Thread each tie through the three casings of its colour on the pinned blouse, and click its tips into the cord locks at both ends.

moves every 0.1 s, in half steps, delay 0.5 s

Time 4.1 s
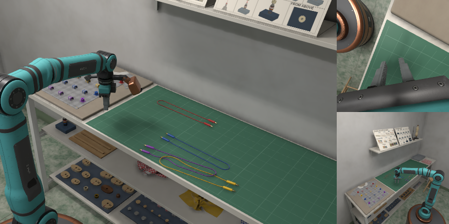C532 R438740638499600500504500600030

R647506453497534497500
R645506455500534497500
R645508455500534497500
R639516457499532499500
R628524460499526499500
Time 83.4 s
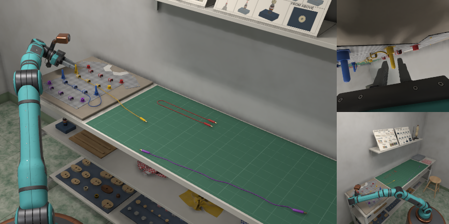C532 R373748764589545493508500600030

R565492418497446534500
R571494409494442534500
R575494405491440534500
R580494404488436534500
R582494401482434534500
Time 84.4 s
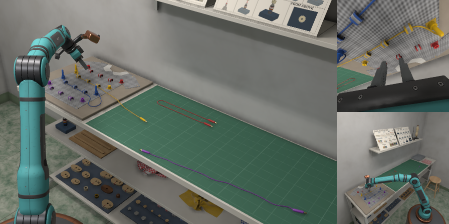C532 R395738738541588524448501586030

R601496386462424515500
R604500386463428511500
R604504386463430505500
R604508386465434501500
R604512389466436497500
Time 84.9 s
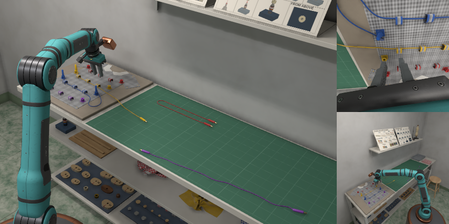C532 R416737714509598516411501545030

R604514389468438492500
R604514389469438491500
R604514389471438487500
R605514390471438484500
R598524397475444483500
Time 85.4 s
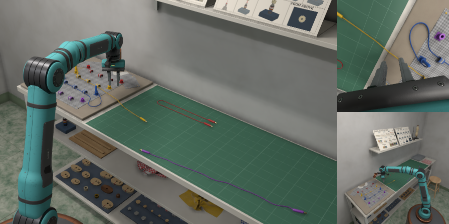C532 R440739689501600490400500491030

R588540407479454484500
R569552425486470488500
R549554447493484493500
R527542471
R512520486
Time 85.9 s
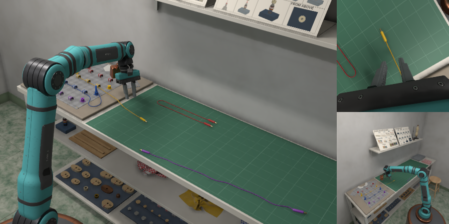C532 R463743665518594472416500445030

R503504494
hold
hold
R500514500
R499528499500502500500
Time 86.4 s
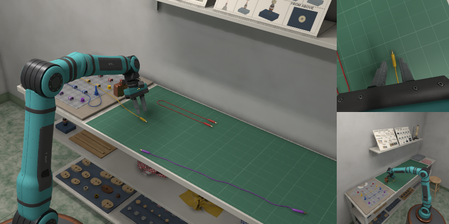C532 R476754652528591469427500431030

R499540499
R499536499500502500500
R500528497
R500518497
R500508497
R499502499
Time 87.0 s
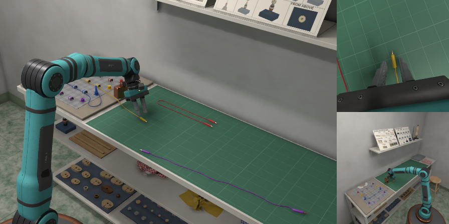C532 R476756652529591469427500431030

hold
R499500499500500500470
hold
hold
hold
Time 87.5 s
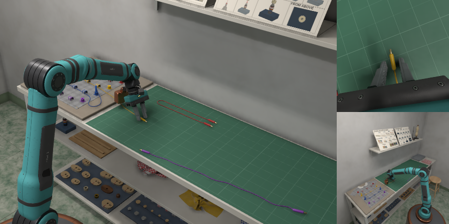C532 R476763652529591469427500432030

hold
R500500497
hold
hold
R500476497507500504500
R497454503513500510500
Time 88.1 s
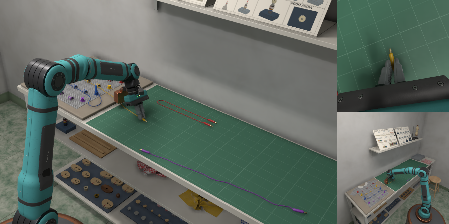C532 R476763652529591469427500432008

R481432524524502522500
R461430552533502529500
R440444582542504538500
R427458601547506540500
R423468610549506542500
R422472612549506542500
R422472612552506542500
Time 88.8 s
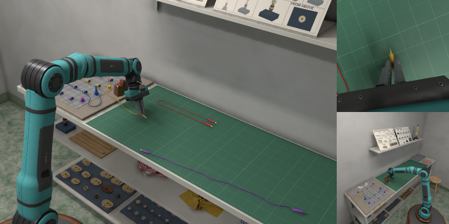C532 R474755654521595477426500433008

R422474609552506542500
R422474606552506542500
R423476605553506541500
R423478605553506541500
R425480603553506541500
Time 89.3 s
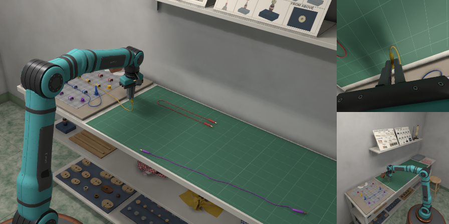C532 R458747677490599512423500436008

R427484601552506539500
R433488592549506536500
R446500571545504532500
R461510552539502526500
R477520528527500519500
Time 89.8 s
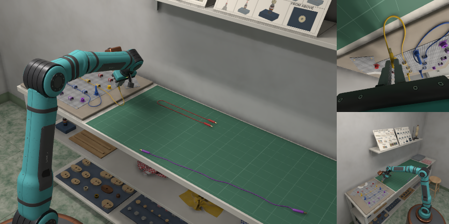C532 R440742702463579549421500439008

R488524511
R496518501504500504500
hold
hold
hold
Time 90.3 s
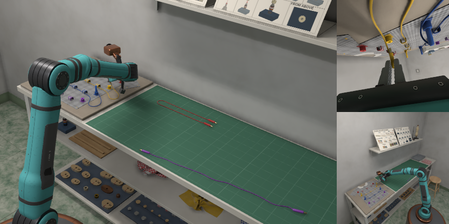C532 R428741719449547572419500442008

R500500497
R501504496
R501506496
R499506496
hold
hold
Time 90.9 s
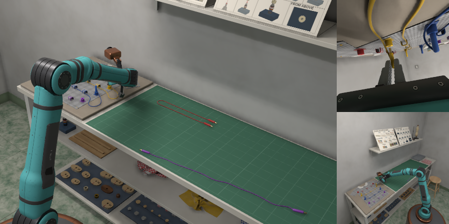C532 R427745720447543573419500442008

R500498497
hold
hold
R500508497
R499518499
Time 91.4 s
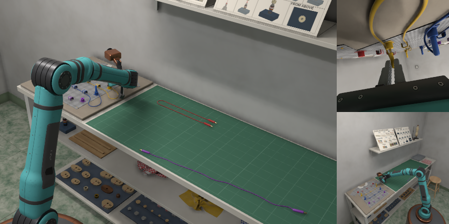C532 R427746720447542574419500442008

R499526499
R499526499
R499524499
hold
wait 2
R497504500
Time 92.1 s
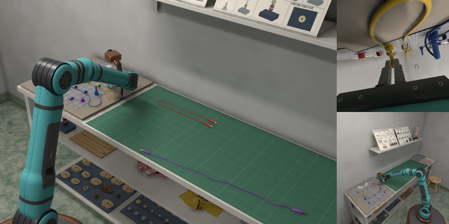C532 R427748720447541574419500442008

R497496500
R497494500
hold
hold
R499496499501500499516
R500492497
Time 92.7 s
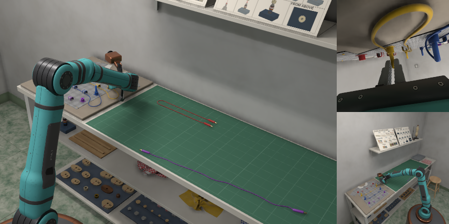C532 R427749720447541574419500442008

R504472490496500496500
R509448486486500491506
R509432489469498480500
R514434492457498470500
R550458474457498467500
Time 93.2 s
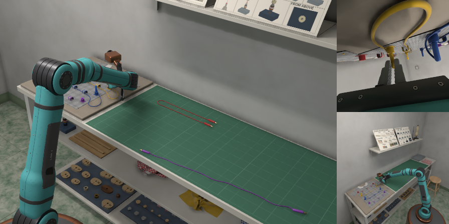C532 R427749720447543573419500442018

R594480448464496471500
R626498426472494477500
R634506420476492481500
R634508418478492483500
R634508418479492484500
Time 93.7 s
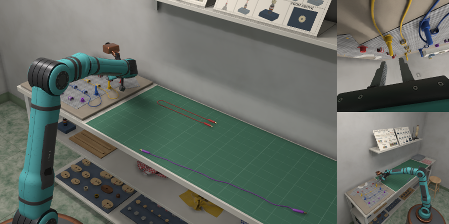C532 R429739718452559565419499441030

R633508416479494484500
R633508419481494483500
R633510419479492481500
R634510418479492481500
R634508418479492481500
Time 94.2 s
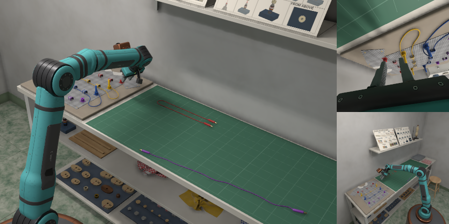C532 R454738704463580547422500437030

R633508416479492481500
R634508418479492481500
R634510418479492481500
R633510419481492480500
R633510419481492480500
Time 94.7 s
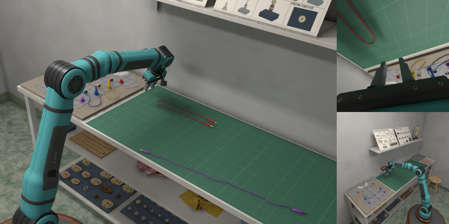C532 R484740687472591531426500433030

R633510419481492480500
R632514420482492481500
R624528424483494483500
R610544433489494486500
R582556449492496491500
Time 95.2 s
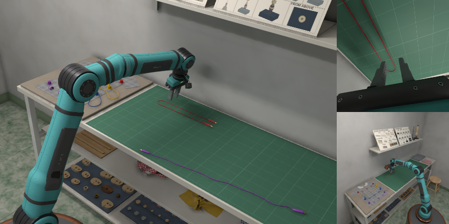C532 R515743668485598515429500429030

R554554467
R526536483
hold
hold
hold
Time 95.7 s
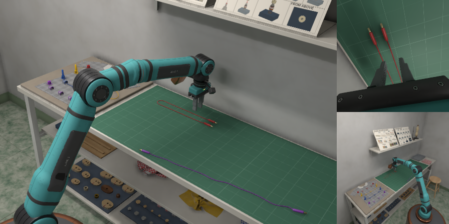C532 R544747651498600502433500426030

hold
hold
hold
R497498500
R496498501
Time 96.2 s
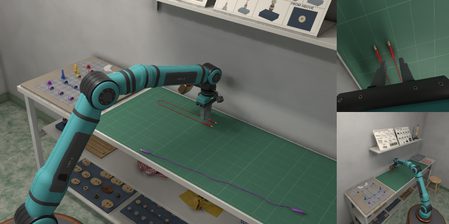C532 R551755647500600500434500425030

hold
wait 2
R497514500501496499500
R496528499501492499500
R494538500500490500500
R494536500500490500500
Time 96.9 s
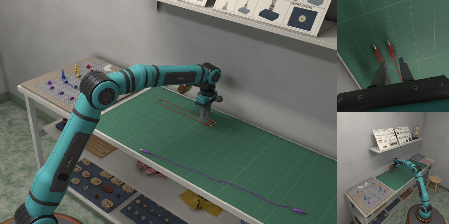C532 R551755647500600500434500425030

R496528499
R497520497500496500500
R499508499
hold
R499500501500500500470
hold
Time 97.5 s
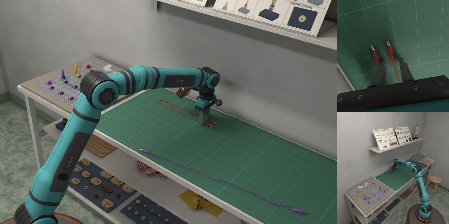C532 R551761648500600500438500422030

hold
R499500499
hold
hold
R497472500
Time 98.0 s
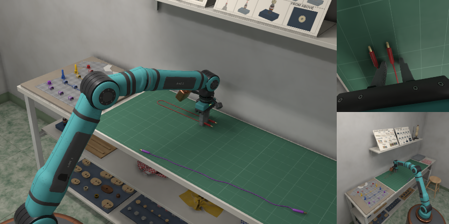C532 R550764647500600500439500421027

R492446500500504500500
R465426506500522500500
R432428513500544500500
R396450525500566500500
R375472532500580500500
R369490540500588500500
R372494546500590500500
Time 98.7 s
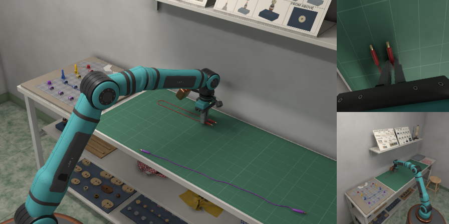C532 R550760648500600500439500421009

R380494554500590500500
R386494560500590500500
R391494569501590501500
R394494572503592500500
R397492574501592499500
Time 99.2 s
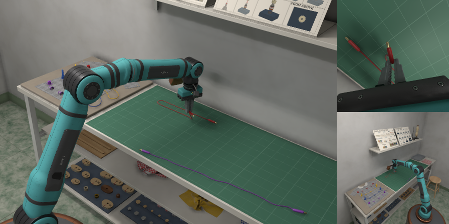C532 R528751653500600500408500460009

R398492573500592500500
R400492575500590500500
R400494575501590501500
R397494574501590501500
R398494576501592501500
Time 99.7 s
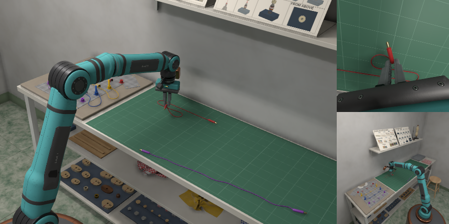C532 R503750667500600500405500530009

R401492579500592500500
R407492585500592500500
R413492592500590500500
R422494600501590501500
R426498608501588501500
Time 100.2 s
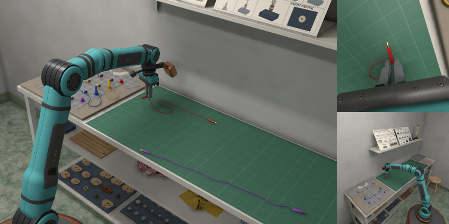C532 R480749684500600500448500585009

R427500612501584501500
R426512605500568500500
R428526592500550500500
R438534568501528501500
R452530546501514501500
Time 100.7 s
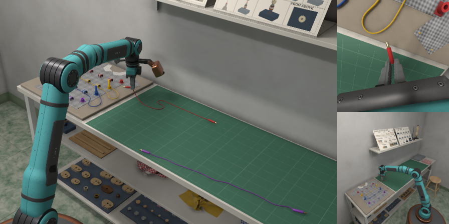C532 R459748705501600500517500598009

R473518524
hold
hold
hold
hold
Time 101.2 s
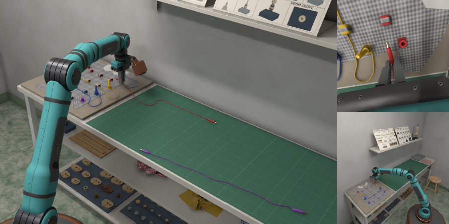C532 R443752727501600500562500578009

hold
hold
R501496496
hold
R501496496
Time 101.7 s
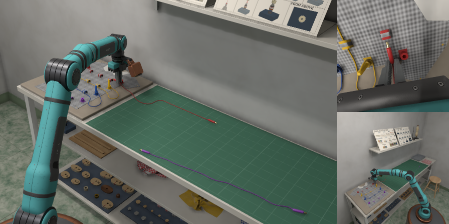C532 R439755731500600500563500577009

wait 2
R499506499
R499514499500502500500
R496518501
R493512504
R481504512
R470498521
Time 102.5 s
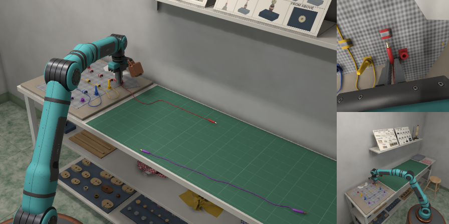C532 R439755730500600500563500577009

R463496528
R461496529
R468496522
R479496515
hold
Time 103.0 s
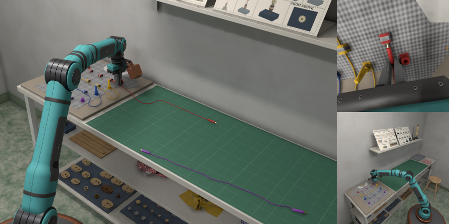C532 R437758732500600500564500577009

R496498501501500501521
hold
hold
hold
R497496500
